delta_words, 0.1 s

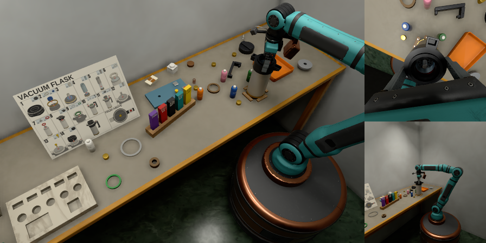R 377 810 937, -1 100 1, 23 0 97, 95. Camera 1017, 0 80 60, 100 -1 0

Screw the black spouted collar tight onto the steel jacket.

R down 1 away 1 cw 4 close 10
